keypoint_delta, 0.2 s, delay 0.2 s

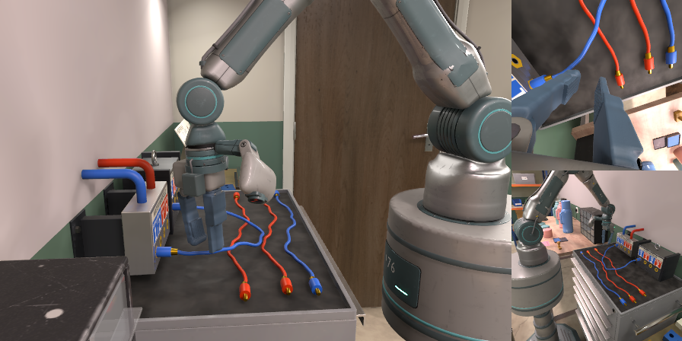R -75 291 644, 7 100 -2, 83 -6 -55, 28. Camera 1336, 0 24 97, 100 0 0

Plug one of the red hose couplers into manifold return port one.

R539519489508501480523495529
